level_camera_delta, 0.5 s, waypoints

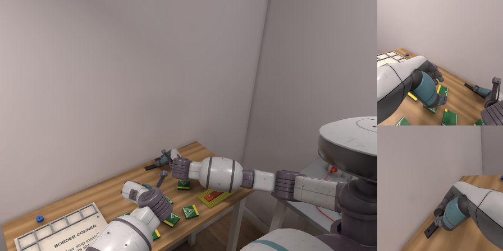R -125 874 1086, -71 60 37, 46 0 89, 9, tips 22 39 153, 24 81 154, 9 54 85. L -156 771 779, 17 66 73, 98 0 -22, 40, tips 22 -28 153, 34 -88 155, 9 -88 154. Base. Camera 911, 1 52 85, 100 -3 0

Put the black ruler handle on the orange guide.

R513459492500499500491t502516495i502484496m500500495 L500500500500500500501t500499500i500501499m500500500 B500500500
